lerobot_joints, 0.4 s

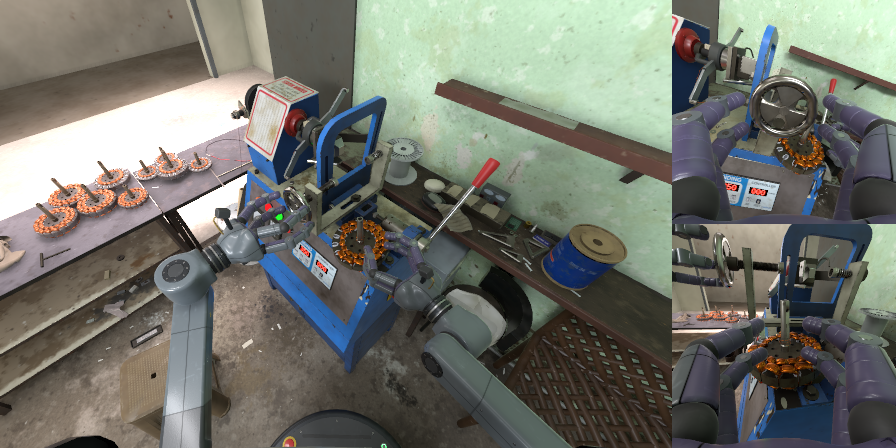R joints -30 37 -22 124 27 8 76, 548 -102 103, 82 58 -1, 58 -81 9, 46, tips 22 -33 176, 22 33 176, -22 33 176, -22 -33 176. L joints -18 -6 13 113 -94 60 -159, 588 117 196, 70 -71 0, -68 -68 28, 97, tips 22 58 176, 22 -59 176, -22 -59 176, -22 59 176. Torso joints 701. Camera 128 1 684, 65 1 -76, 2 -100 0
{"right_j1.pos": -29.5, "right_j2.pos": 37.3, "right_j3.pos": -22.0, "right_j4.pos": 124.3, "right_j5.pos": 26.9, "right_j6.pos": 8.2, "right_j7.pos": 76.1, "right_grip.pos": 31, "right_thumb_x.pos": 22.1, "right_thumb_y.pos": -32.8, "right_thumb_z.pos": 175.9, "right_index_x.pos": 22.1, "right_index_y.pos": 32.8, "right_index_z.pos": 175.8, "right_middle_x.pos": -22.1, "right_middle_y.pos": 32.8, "right_middle_z.pos": 175.8, "right_ring_x.pos": -22.1, "right_ring_y.pos": -32.9, "right_ring_z.pos": 175.8, "left_j1.pos": -17.5, "left_j2.pos": -6.4, "left_j3.pos": 13.2, "left_j4.pos": 112.5, "left_j5.pos": -94.3, "left_j6.pos": 59.9, "left_j7.pos": -159.0, "left_grip.pos": 64, "left_thumb_x.pos": 22.1, "left_thumb_y.pos": 58.0, "left_thumb_z.pos": 175.8, "left_index_x.pos": 22.1, "left_index_y.pos": -58.6, "left_index_z.pos": 176.3, "left_middle_x.pos": -22.1, "left_middle_y.pos": -58.6, "left_middle_z.pos": 176.3, "left_ring_x.pos": -22.1, "left_ring_y.pos": 58.6, "left_ring_z.pos": 176.3, "t1.pos": 700.7}

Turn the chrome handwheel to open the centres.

{"right_j1.pos": -29.5, "right_j2.pos": 37.4, "right_j3.pos": -22.0, "right_j4.pos": 124.3, "right_j5.pos": 26.9, "right_j6.pos": 8.2, "right_j7.pos": 76.2, "right_grip.pos": 31, "right_thumb_x.pos": 22.1, "right_thumb_y.pos": -33.0, "right_thumb_z.pos": 176.3, "right_index_x.pos": 22.1, "right_index_y.pos": 33.2, "right_index_z.pos": 176.4, "right_middle_x.pos": -22.1, "right_middle_y.pos": 33.2, "right_middle_z.pos": 176.4, "right_ring_x.pos": -22.1, "right_ring_y.pos": -33.2, "right_ring_z.pos": 176.4, "left_j1.pos": -16.0, "left_j2.pos": -7.7, "left_j3.pos": 12.1, "left_j4.pos": 111.4, "left_j5.pos": -96.5, "left_j6.pos": 58.7, "left_j7.pos": -158.8, "left_grip.pos": 47, "left_thumb_x.pos": 22.1, "left_thumb_y.pos": 43.9, "left_thumb_z.pos": 174.9, "left_index_x.pos": 22.1, "left_index_y.pos": -34.9, "left_index_z.pos": 174.3, "left_middle_x.pos": -22.1, "left_middle_y.pos": -34.9, "left_middle_z.pos": 174.3, "left_ring_x.pos": -22.1, "left_ring_y.pos": 35.9, "left_ring_z.pos": 174.3, "t1.pos": 700.5}
